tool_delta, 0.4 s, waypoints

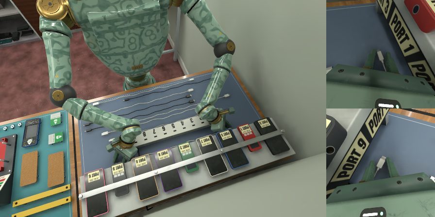R -217 816 147, -37 76 -53, -82 0 57, 33. L 326 817 317, 70 70 -17, -24 0 -97, 28. Base. Camera 832, -1 88 47, 100 1 0

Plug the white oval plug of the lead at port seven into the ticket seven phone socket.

R500500501500500500482 L500500501501499501483 B500500500
